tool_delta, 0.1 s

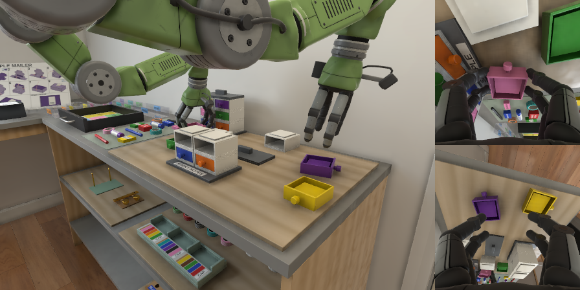R 216 153 531, -16 98 9, -53 -1 -85, 72, tips 18 -44 147, 18 43 147, -18 43 147, -18 -43 147. L -84 229 892, -12 96 26, -86 3 -52, 62, tips 18 39 146, 18 -39 146, -18 -39 147, -18 39 147. Base. Camera 275, -1 32 95, 100 2 0

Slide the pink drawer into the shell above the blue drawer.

R534490502500498495501t500500500i500500500m500500500r500500500 L491499469500500500485t500495499i500508499m500508499r500492499 B500500500
